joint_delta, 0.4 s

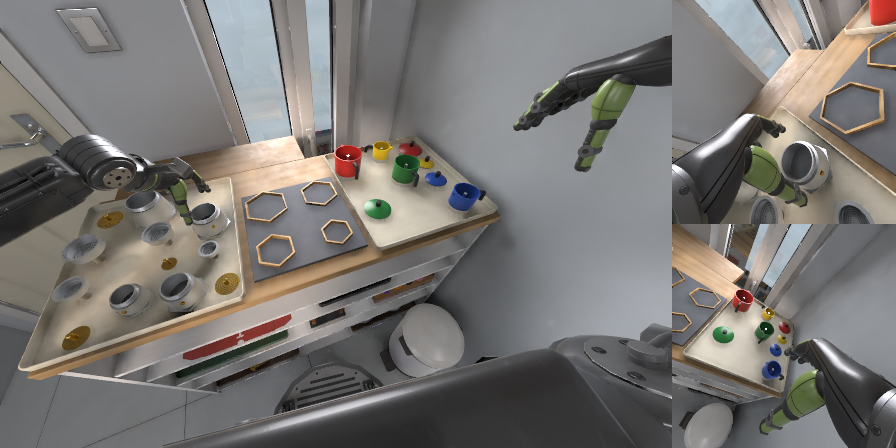R joints 45 94 0 116 97 -95 26, 343 -410 313, 0 0 -100, 100 0 0, 96, tips 15 -12 123, 21 106 124, 4 106 125, -13 107 122, -28 104 102. L joints 88 56 -87 101 65 -61 42, 557 245 100, 1 -1 -100, -99 16 -1, 95, tips 15 8 124, 24 -102 126, 6 -101 125, -10 -40 66, -21 -39 59. Torso joints 406. Base. Camera 97 -16 500, 62 -13 -77, -20 -98 0

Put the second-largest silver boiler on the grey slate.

R500500500500500500500500 L462496491494463533516486t500492500i500506499m500509500r500500500l500500500 B500500500
